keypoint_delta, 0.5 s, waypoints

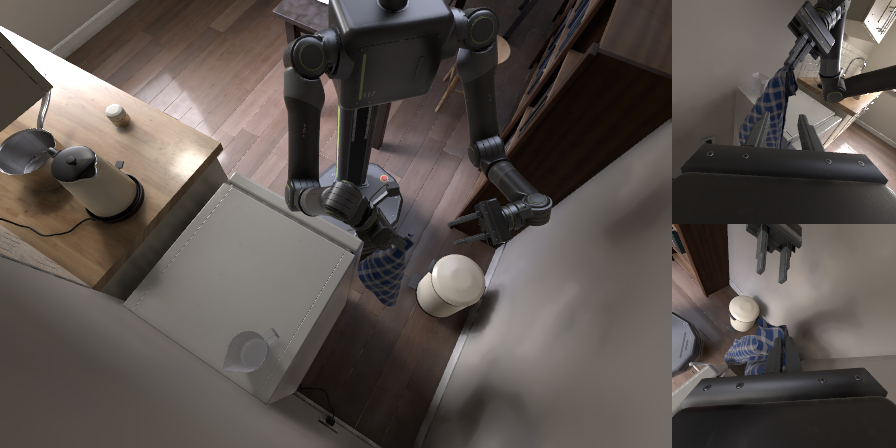R 164 781 295, 68 72 -16, 28 -45 -85, 4. L 320 828 339, -96 17 -24, -27 -20 94, 40. Camera 1103, 1 92 40, 100 -1 0

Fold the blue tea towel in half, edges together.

R531506495507492494502496501 L496493498499497498501504500
